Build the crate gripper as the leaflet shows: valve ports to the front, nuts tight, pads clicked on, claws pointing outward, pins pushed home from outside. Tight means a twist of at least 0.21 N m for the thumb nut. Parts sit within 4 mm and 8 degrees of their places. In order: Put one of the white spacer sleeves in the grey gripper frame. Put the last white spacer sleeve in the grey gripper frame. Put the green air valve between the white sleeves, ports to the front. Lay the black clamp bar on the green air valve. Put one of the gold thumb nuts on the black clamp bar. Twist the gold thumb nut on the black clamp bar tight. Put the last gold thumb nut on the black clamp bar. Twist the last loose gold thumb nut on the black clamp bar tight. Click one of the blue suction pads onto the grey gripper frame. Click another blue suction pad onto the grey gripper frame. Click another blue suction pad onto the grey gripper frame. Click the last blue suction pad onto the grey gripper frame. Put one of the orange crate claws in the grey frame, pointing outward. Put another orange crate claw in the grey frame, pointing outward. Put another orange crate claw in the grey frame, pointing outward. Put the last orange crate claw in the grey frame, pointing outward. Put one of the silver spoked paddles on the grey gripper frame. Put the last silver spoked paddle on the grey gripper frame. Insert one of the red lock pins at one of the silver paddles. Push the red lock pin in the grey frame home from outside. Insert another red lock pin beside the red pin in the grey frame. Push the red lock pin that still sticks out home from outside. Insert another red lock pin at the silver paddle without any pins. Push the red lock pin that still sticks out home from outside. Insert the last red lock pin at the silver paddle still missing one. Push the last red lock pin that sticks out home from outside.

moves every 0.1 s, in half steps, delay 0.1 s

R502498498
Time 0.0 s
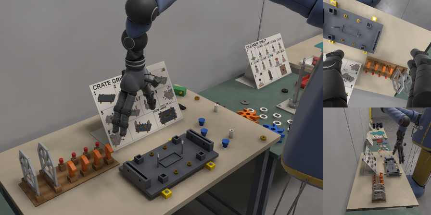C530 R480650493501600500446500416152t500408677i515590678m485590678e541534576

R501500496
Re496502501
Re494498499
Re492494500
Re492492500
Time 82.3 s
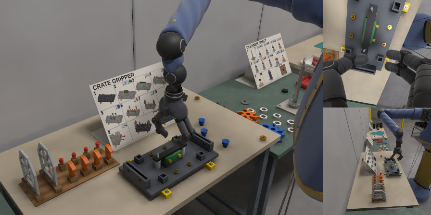C530 R513684511499600502579502439035t500470658i515528660m485528660e549552596

R560512612500504500500e634510575
R558514615500504500500e641510569
R554512615502504500500
R550512616502506500500
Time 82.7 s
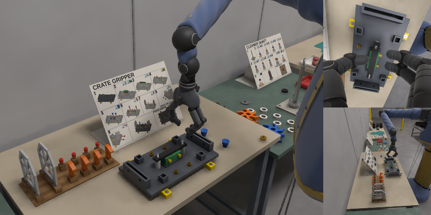C530 R525687536499600501578501437035t500470658i515528660m485528660e577554612

R546514617e635512540
R543514620500504500500e633506532
R539512621500504500500
R535510623502504500500
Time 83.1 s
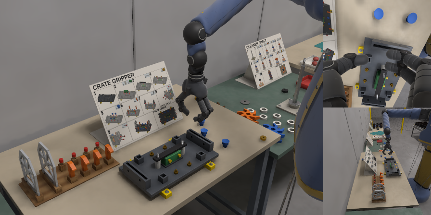C530 R535691561499600500576501434035t500470658i515528660m485528660e606556621

R530512625502504500500
R523512624502506500500
R519512625e570508502
R517512625502504500500e559504500
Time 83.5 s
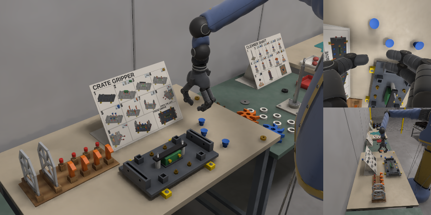C530 R541694589500600500573500432035t500470658i515528660m485528660e628558623

R515512625502504500500e543504499
R515512625502504500500e535506501
R515510625502504502500e528502498
R515510625502504502500
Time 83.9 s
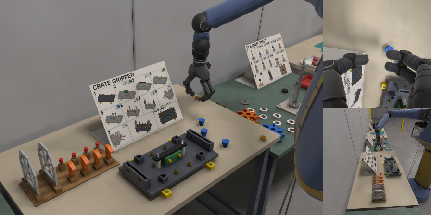C530 R545698616500600500572500430035t500470658i515528660m485528660e638559623

R514510626502504500500
R514512626502506500500
R513514624
R515520622502504502500e470504504
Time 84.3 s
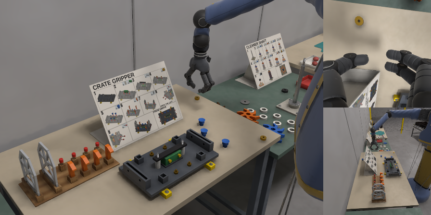C530 R548701644501600499569499428035t500470658i515528660m485528660e640560623

R511542606502504502500
R509564582
R506570548
R502560518e465536497
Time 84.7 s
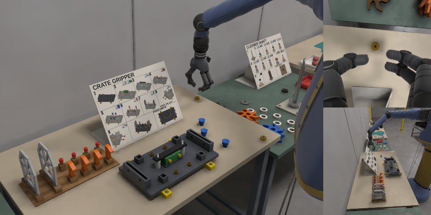C530 R550712665500600499568499426035t500470658i515528660m485528660e632562623

R502532500502502502500e480530500
R503510495e491516498
R501496496e490508500
Re486508501
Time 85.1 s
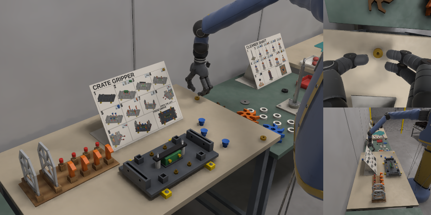C530 R551719667500600500567500426035t500470658i515528660m485528660e629567623

hold
hold
hold
hold
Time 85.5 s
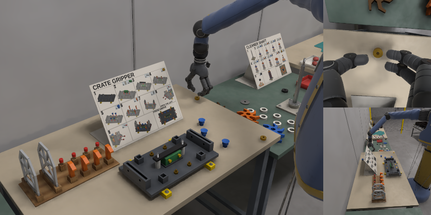C530 R550719666500600500567500426035t500470658i515528660m485528660e629567623

R501494496
hold
hold
hold
R502516498
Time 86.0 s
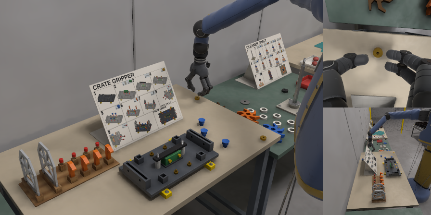C530 R550719666500600500567500426035t500470658i515528660m485528660e629567623

R504534497
R504542497
R502538498
R501522496
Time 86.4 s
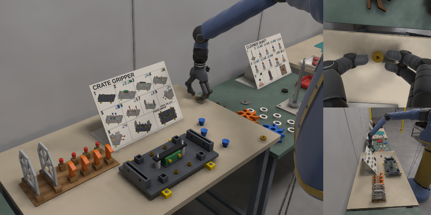C530 R551726666500600500567500426035t500470658i515528660m485528660e626570623

hold
R502494498
hold
Rt500505500i500496500m500496500
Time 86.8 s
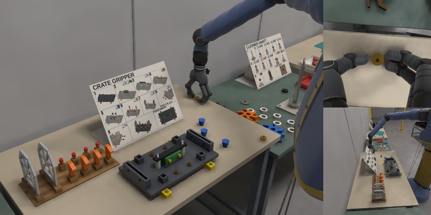C530 R551728666500600500567500426035t500470658i515528660m485528660e624571623

Rt500513500i500488500m500488500
Ri500488500m500488500
Rt500502500i500497500m500496500
Rt500497499i500501499m500501499
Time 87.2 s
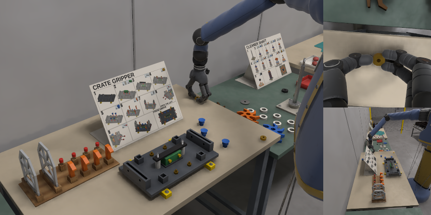C530 R550728666500600500567500426017t500480659i515519661m485520661e624571623

Rt500500497i500499497m500499497
Rt500504496i500496497m500496497
Rt500507497i500494498m500494498
R502494498
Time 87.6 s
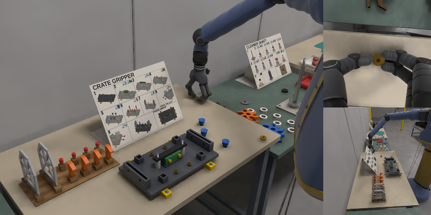C530 R551728666500600500567500426017t500479656i515519658m485519658e624571623

R502488498t500505499
R502480498i500495499m500495499
R502474498i500495498
R501470496t500505498i500494498m500494498
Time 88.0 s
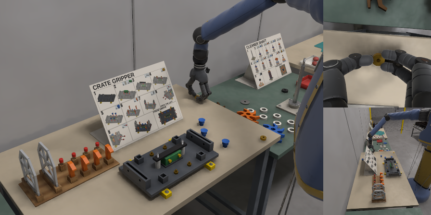C530 R551726666500600500567500426015t500480657i515518659m485518659e625570623

R501470496t500506498
R501472496
R502480498
hold
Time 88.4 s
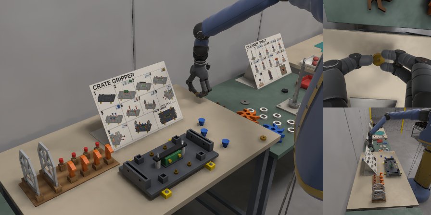C530 R550721666500600500567500426015t500480657i515518660m485518660e628568623

hold
hold
R501468494500498500500
R501438485500494500500
R497420458500480500500
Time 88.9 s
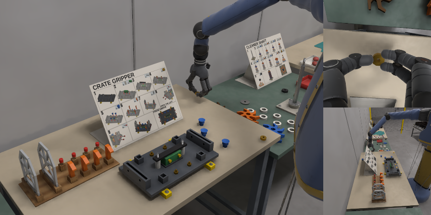C530 R551719666500600500568500426015t500480658i515518660m485518660e630567623

R498420429500464498500
R494442399502448498500e525480501
R492466381502438498500e516490499
R490480371499432496500e506504499
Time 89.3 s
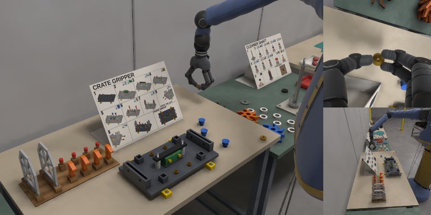C530 R550704653500600501583501445015t500480658i515518660m485518660e640562623

R492484371499432496500
R492484371500432498500
R492480371500432498500
R490480371500432498500
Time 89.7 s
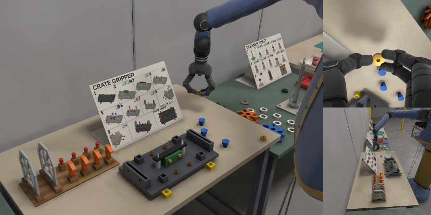C530 R547701626501600502600500492015t500480658i515518660m485518660e642562623

R486482370500432498500e468490504
R482482373500432498500
R474480375500432500500
R470482375500432500500
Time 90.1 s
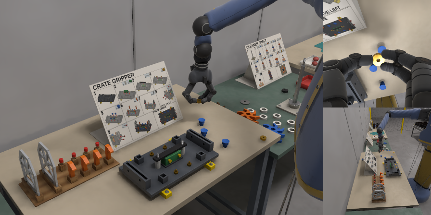C530 R544697599500600503591499541015t500480658i515518660m485518660e635561623

R465482377500430500500e420490496
R457482380500432500500e407488495
R451480381500432500500e396488489
R447480382500432500500e392490483
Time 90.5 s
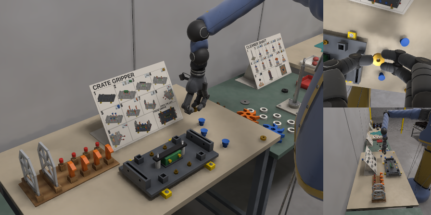C530 R536694574498600504559498581015t500480658i515518660m485518660e618559623

R442480387500432500500e389494478
R437480390500434500500e388494472
R437482390498434500500e389488466
R437482390498434500500e392488461
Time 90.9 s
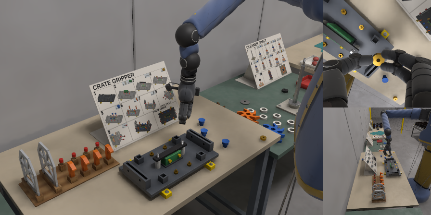C530 R523690550497600503513497599015t500480658i515518660m485518660e592557618

R437480390500434502500e390490453
R434480389500432502500e394490450
R437488392500434502500e397494444
R446516407498444502500e411512447
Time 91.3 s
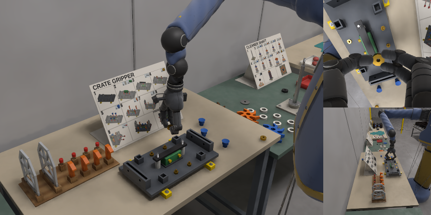C530 R509687528495600501464497593015t500480658i515518660m485518660e566554607

R458546427498456500500
R475558456498472500500
R492556481
R501534496498498502500
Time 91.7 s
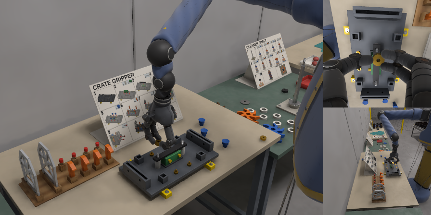C530 R499695512495600499435498576015t500480658i515518660m485518660e549558596

hold
Rt500505498i500494496
hold
R501500496
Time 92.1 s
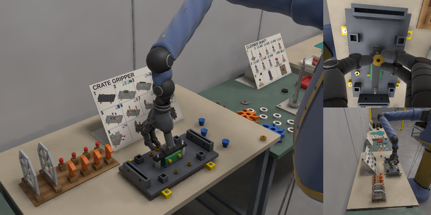C530 R499699512494600498434498575015t500480658i515518660m485518660e548561596

R502508498
R502516498500500498500
R502516498
R502514498
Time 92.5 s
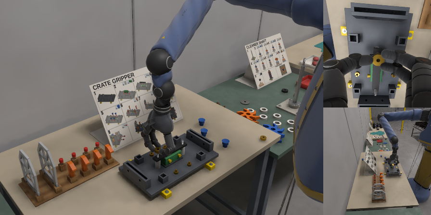C530 R499701511495600498434498575015t500480658i515518659m485518660e548563596

R502514498
R502516498
R502510498
hold
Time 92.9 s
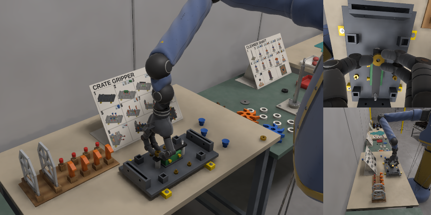C530 R499705511495600498434499575015t500480658i515517659m485518660e548566595

hold
R502498498500514500500
R502498498500530500500
R501498496500558500500e500512498
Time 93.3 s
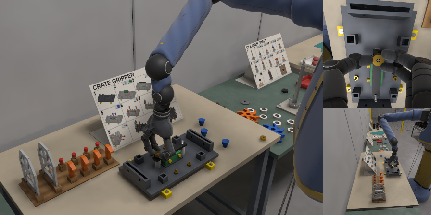C530 R499706512495600498437499577015t500480658i515518659m485518660e548566595

R501498496500580500500
R501498496500592500500
R502498498500594500500e497520495
R502500498500594500500
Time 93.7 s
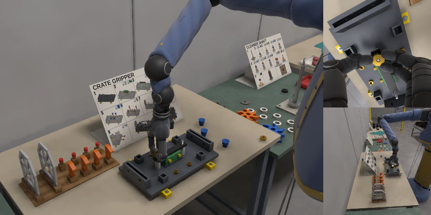C530 R498706512495600501484499599015t500480658i515518659m485518660e547569595

R501500496500594500500
R502498498500594500500e497518496
R502498498500596500500
R502498498500598500500
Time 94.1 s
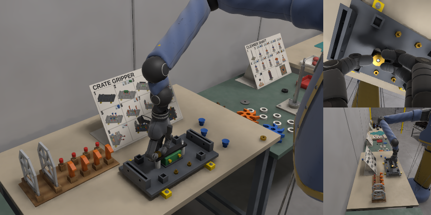C530 R498706512497600504551499586015t500480658i515518659m485518659e546573594

R502498498500600500500
R502500498500598500500e502520498
R502498498500598500500
R502498498500598500500
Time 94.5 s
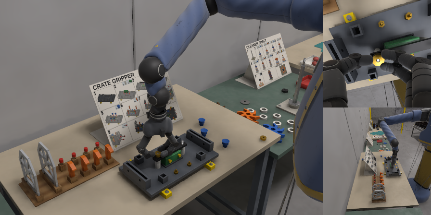C530 R498706512500600505595498531015t500480658i515517659m485518659e546577593

R502500498500598500500e507518503
R502498498500600500500
R502498498500602502500
R504498497500602500500
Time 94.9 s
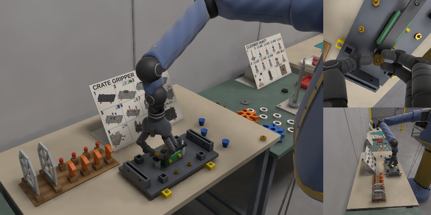C530 R498706513504600504591498459015t500480658i515517659m485518659e547580594

R504498497500602500500e516516509
R502498498498602500500
R504498497498604500500
R504498497500604500500
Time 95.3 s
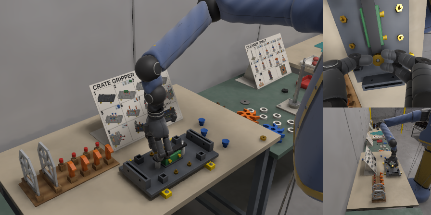C530 R499706513505600500538498408015t500480658i515517659m485518659e551584595

R504500497500602500500t500506498i500495498m500494497e523518512
R503498495500602500500
R503498495500600500500
R503498495498598502500
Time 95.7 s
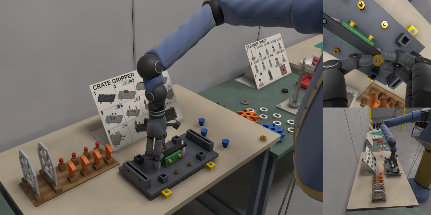C530 R499706512504600497464498407015t500480658i515517659m485518659e555588597

R503500495498598502500e525516511
R503498495500600500500
R501498496500598500500
R501500496498594500500
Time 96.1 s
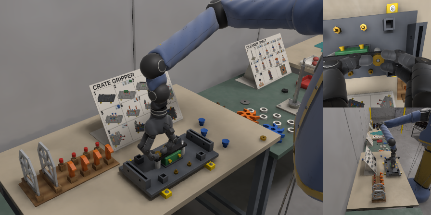C530 R499706512501600495411498454015t500480658i515517659m485518660e559592599

R501498496498594500500e515514505
R501498496500594500500
R501500496500592500500
R501498496500566502500
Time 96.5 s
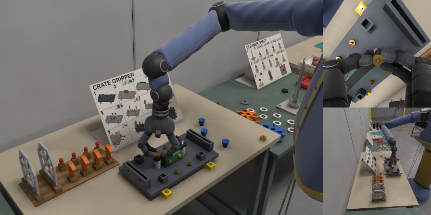C530 R499706512498600495403499522015t500480658i515517659m485518659e562595600

R502498498500530502500
hold
hold
R502500498502486498500t500504498i500497498m500496498e490476502
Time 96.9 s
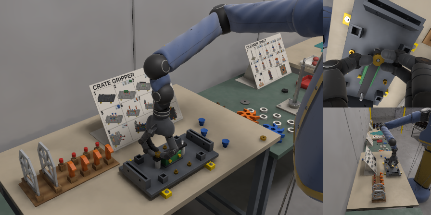C530 R499706512496600496414498551015t500480658i515517659m485518659e563597600

R502498498502468498500t500501500i500499500m500499500e479458498
R502498498504440499500t500499500i500501500m500501500
R502498500502416500500t500497500i500502500m500502500e490474500
R502498500502404500500t500496500i500504500m500504500
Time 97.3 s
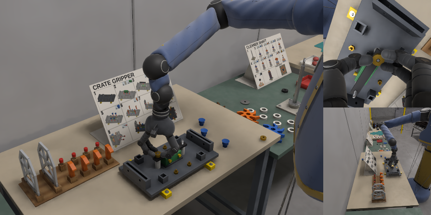C530 R499706512497600497404498529016t500479658i515518659m485518660e559592599

R502498500502402500500t500495500i500505500m500505500
R502498500504402499500i500505500m500505500
R500496500504404499500m500504500e487482497
R500496498502404500500m500502500
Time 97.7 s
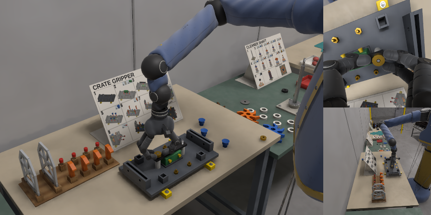C530 R499706512500600497409499459026t500474658i515523659m485523660e557588599

R500496498502402502500e489482496
R502498500502400502500m500499500
R500494500502400502500e487476495
R500496500502402502500
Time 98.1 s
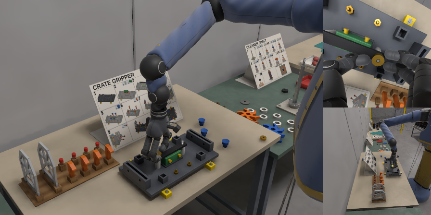C530 R499706513501600498459499409029t500474658i515525659m485525660e554584598

R500496498502402502500
R500498498502402502500
R499496496502404502500e491480498
R499496496500404502500
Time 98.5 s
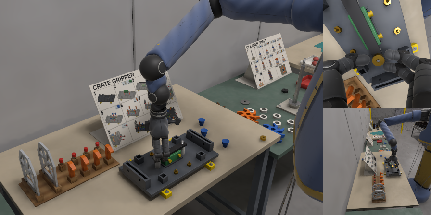C530 R499706513501600500531500405028t500473658i515525659m485524660e552580597

R499496496500402500500
R502498498502404500500e493484497
R500498498502404500500
R499496496500404500500
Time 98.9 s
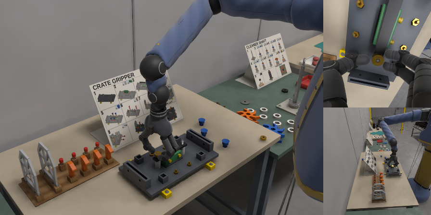C530 R498706513500600500586500448028t500474658i515525659m485524660e549576596

R501498496500406500500e496482499
R501496496500408500500
R501496496502408500500e500498502
R501496496502408500500
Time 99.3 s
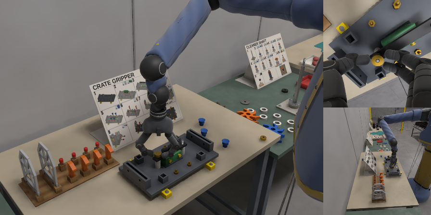C530 R498706513500600500599500516028t500474658i515525659m485524660e547571595

R503498495500404500500
R501496494500404500500e493480497
R503498495500404500500
R501496496502402502500
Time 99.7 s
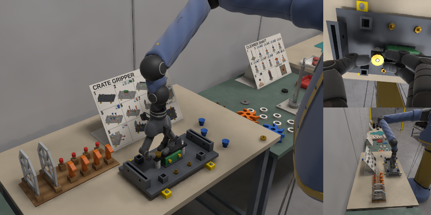C530 R498706512500600500565500576028t500474658i515525659m485524660e546570594

R502496498500402502500e495476497
R504496497500404500500
R504496497502404500500
R505498497502404500500
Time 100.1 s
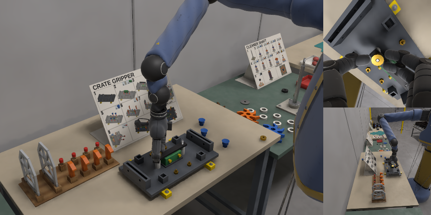C530 R498706512500600500499500600028t500474658i515525659m485524660e544565593

R504498497500432500500
R501496496500470500500
hold
hold
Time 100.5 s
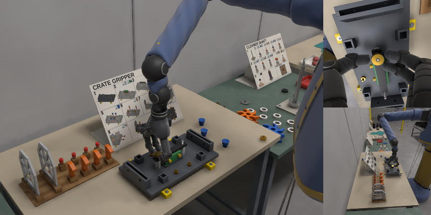C530 R499706512499600500452500588028t500474658i515525659m485524660e543562592

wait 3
R502498498
hold
hold
R502498498t500502500i500499500m500499500
Rt500510500i500491500m500490500
Rt500502500i500499500m500498500
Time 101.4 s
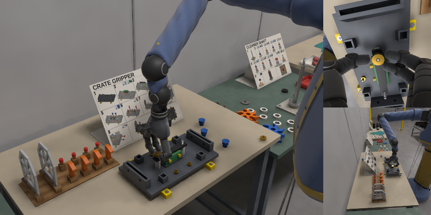C530 R499706512500600500452500588028t500474658i515525659m485524660e543562592

hold
Rt500497500i500496500m500500501
R502498498500508500500i500496500m500500501
R502498498500522500500t500499500m500500501e502502502
